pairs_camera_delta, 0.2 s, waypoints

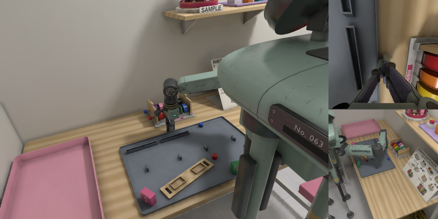R 35 100 1101, 2 80 60, -38 -55 74, 0. Base. Camera 668, -7 -86 -51

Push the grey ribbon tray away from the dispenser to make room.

position x=+4 y=+4 z=-8 rotation rx=-0.2 ry=+0.1 rz=-0.1 grip=+1 | base forward=+0 left=+0 turn_left=+0.0
